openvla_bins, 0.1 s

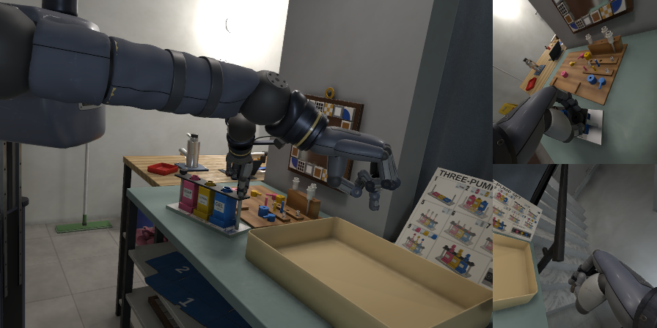R 185 57 579, 31 93 20, 95 -30 -12, 0, tips 21 44 80, 18 47 124, 6 44 75, -10 40 66, -22 39 60. L -13 77 1134, -13 97 23, -8 22 -97, 22, tips 15 -28 124, 24 -65 125, 6 -65 125, -10 -40 66, -21 -39 59. Base. Camera 456, 12 -97 -22

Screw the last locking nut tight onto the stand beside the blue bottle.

128 128 128 128 128 128 0 128 128 128 128 128 128 128 128 128 128 128 128 128 128 128 128 129 128 124 168 138 55 128 125 127 128 126 128 127 126 128 128 128 128 128 128 128 128 128 128
